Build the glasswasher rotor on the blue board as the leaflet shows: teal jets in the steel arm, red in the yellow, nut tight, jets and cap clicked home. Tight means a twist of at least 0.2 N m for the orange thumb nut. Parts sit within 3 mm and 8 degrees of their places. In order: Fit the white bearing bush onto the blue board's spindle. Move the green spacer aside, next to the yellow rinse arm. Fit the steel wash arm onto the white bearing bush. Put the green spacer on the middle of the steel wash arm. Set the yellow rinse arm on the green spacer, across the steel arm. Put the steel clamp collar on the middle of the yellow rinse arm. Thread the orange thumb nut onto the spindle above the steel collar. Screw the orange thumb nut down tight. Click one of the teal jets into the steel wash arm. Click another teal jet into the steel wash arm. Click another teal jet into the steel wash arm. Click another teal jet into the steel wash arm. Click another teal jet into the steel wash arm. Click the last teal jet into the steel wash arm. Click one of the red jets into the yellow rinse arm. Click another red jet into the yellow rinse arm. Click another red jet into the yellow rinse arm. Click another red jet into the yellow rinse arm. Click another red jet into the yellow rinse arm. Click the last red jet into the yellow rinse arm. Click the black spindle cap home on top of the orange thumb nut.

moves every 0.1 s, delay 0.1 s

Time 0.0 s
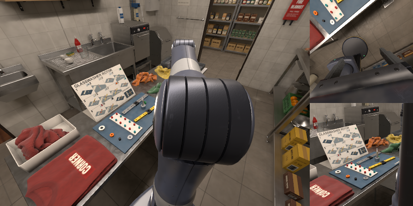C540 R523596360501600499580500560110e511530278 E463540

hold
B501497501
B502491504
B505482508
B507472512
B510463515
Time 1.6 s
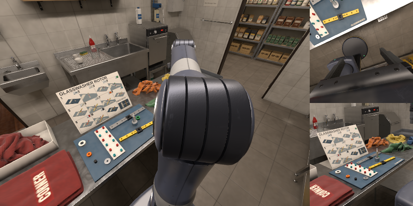C540 R523596360501600499580500560110e510530278 E463540

B515446523
B513451521
B511458518
B510465515
B507474511
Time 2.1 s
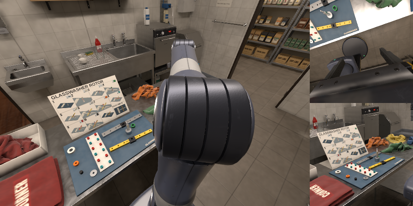C540 R523596360501600499580500560110e510530277 E463540

B504483507
B502492504
hold
hold
hold
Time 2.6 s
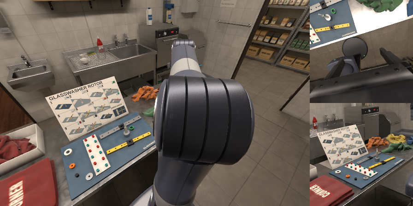C540 R523596360501600499580500560110e511530278 E463540

hold
E501500
E514502
E542506
E574511
E597515
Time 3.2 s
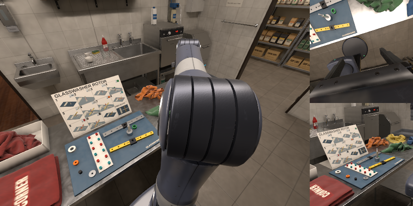C541 R535596357501600499585500552110e515530276 E468541

E601515
E584513
E553508
hold
hold
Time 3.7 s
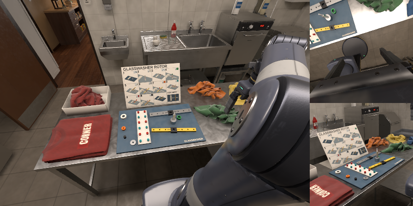C544 R586594330500600499599500511110e533529265 E493545

hold
hold
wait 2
R492503504500500500460
R483508508500500500460
R472514513500500500460
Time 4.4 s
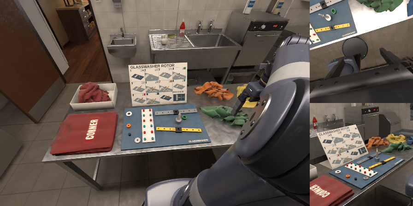C545 R586595329501600499600500509105e534529264 E494545

R462520518500500500460
R455523521500500501460
R452525522
R451526523
R451526523
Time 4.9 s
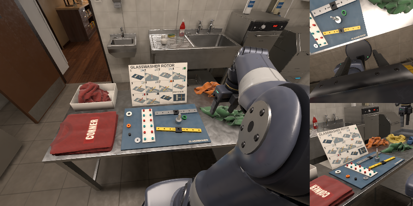C545 R564607340501600499600499509060e534529265 E494545

R449526524
R449527523
R450527523
R451526523
R450526524
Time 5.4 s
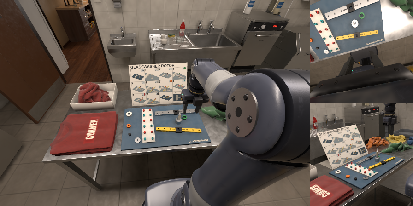C545 R537622353501600499600499509051e533530278 E494545

R450527524
R450526524
R451525523
R451526523
R452527523
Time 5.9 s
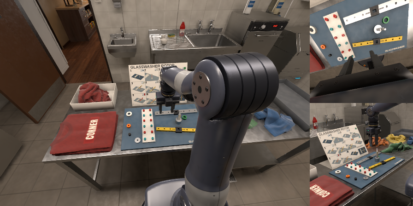C545 R510636366501600499600499509051e524536298 E494545

R452526523
R452526523
R451526524500501501500
R452526524
R451526523
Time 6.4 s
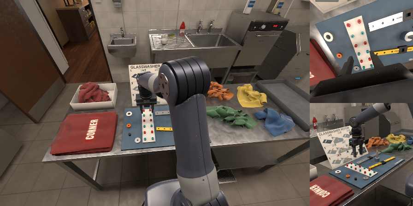C545 R483650379501600499600499508051e510549316 E494545

R452526523
R458523520
R464521518
R472518514
R480515510
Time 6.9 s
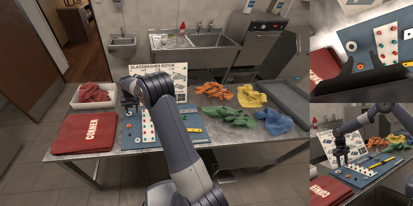C545 R460663390501600499600499508051e496567327 E494545

R488512505
R493510503
hold
R500500500
R501499500
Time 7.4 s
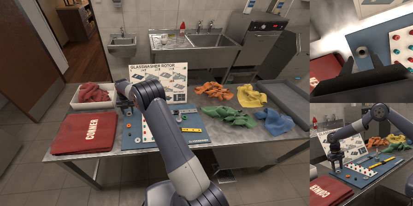C545 R455669393500600499600500508051e493571329 E494545

hold
hold
hold
R502498498
R503497498
hold
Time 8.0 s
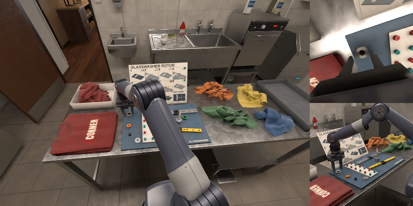C545 R455669393500600499600500508051e493571329 E494545

hold
hold
R502504502
R503508504
R502511503
R501510501
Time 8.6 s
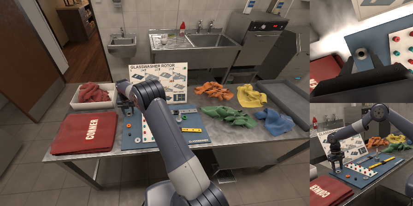C545 R455671394500600499600500508051e493573330 E494545

R501507499
R501502499501500500460
R501500499501500500460
R501499499500500500460
R501499499500500500462
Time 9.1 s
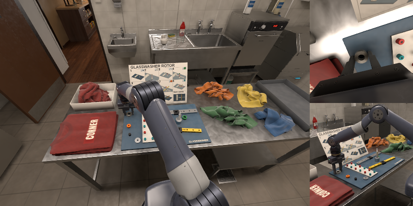C545 R455674394500600500600500508038e493574331 E494545

R502497499
R505491498
R512484497
R528478495
R543476492
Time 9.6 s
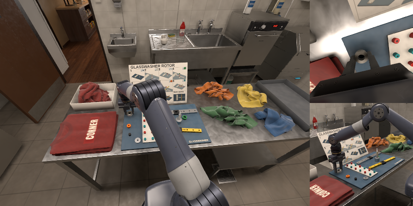C545 R459669394500600500600500508037e497568329 E494545

R553476490
R559478489
R561478489
R562478488
R559479489
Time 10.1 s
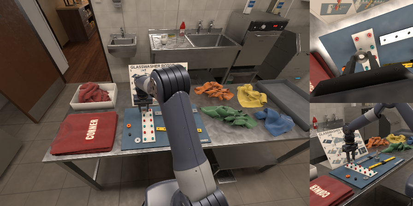C545 R489657388500600500600500508037e514551320 E494545

R560479489
R560480488
R561480487
R555483488
R549486489
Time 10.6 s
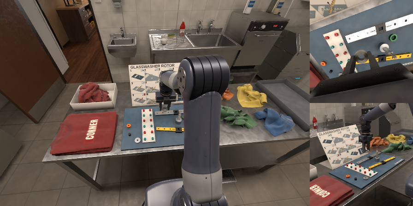C545 R521647381500600500600500508037e529542310 E494545

R539490491
R530494493
R520499495
R513502497
R507502499
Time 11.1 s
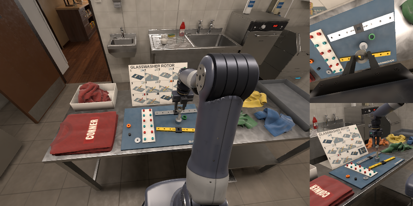C545 R538644377500600499600500508037e535540307 E494545

R503501499
hold
hold
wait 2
R499500500
hold
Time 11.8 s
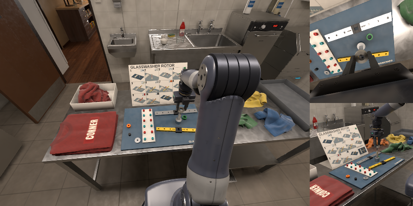C545 R539644377500600499600500508037e535540307 E494545

hold
hold
R500502500
R500505500501499500500
R500508500
R500509499
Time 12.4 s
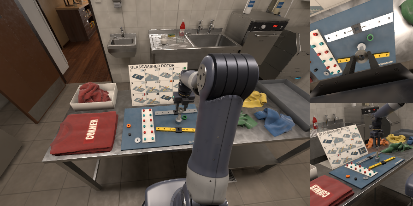C545 R539647378500600500600500509037e535540308 E494545

R500511499
R500513499
R500512499
R501509500
R501507500
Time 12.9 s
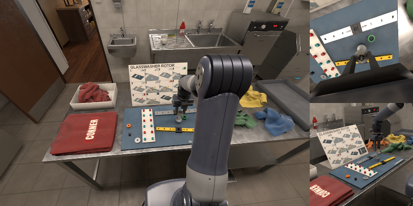C545 R538653378500600500600500509037e535542311 E494545

R501507499
hold
hold
R500502498
R500500497
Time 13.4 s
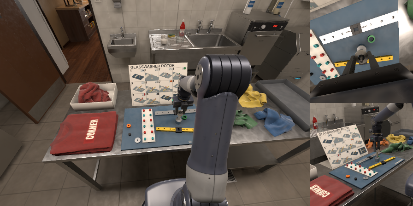C545 R539653378501600501600499510037e535542312 E494545

R500502497
R500504498
hold
hold
R501500499
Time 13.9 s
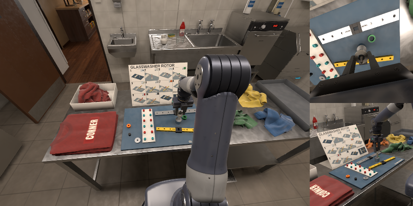C545 R538655377500600500600500509037e535543312 E494545

hold
hold
R500506500
R500514500
R500520500
R501521500
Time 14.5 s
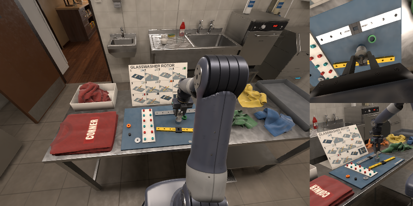C545 R538659377500600500600500509037e535545315 E494545

R501517500
R500513499
R500508499
R500505499
hold
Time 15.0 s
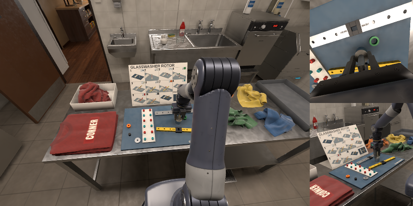C545 R538666377500600500600500509037e536547319 E494545

hold
R500500500500500500500
hold
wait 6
R500499499500500500515
R500500499500500500511
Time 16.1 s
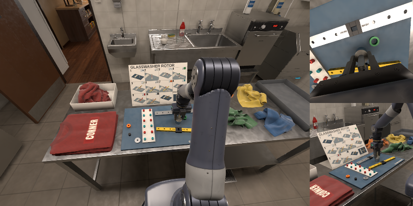C545 R538667377500600500600500510043e536547319 E494545

hold
hold
hold
R501494500
R501485500
R500471499
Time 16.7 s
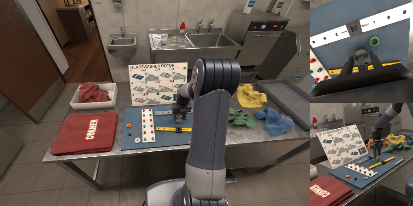C545 R539664378500600500600500510048e536546317 E494545

R500456499500500500493
R506448503499504500500
R514447510499509500500
R522475515500513500500
R526516517500516500500
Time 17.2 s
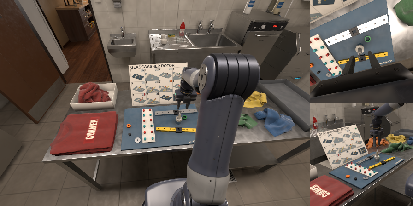C545 R544642382500600500600500498041e537541309 E494545

R522544514500514500500
R512550508500508500500
R505544503
R502534500500501499500
R501525499
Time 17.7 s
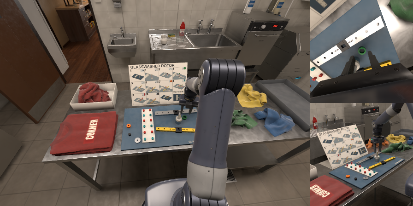C545 R550664386501600499599499484041e541551323 E494545

R501518499501500500500
R501510499
hold
hold
R500501499
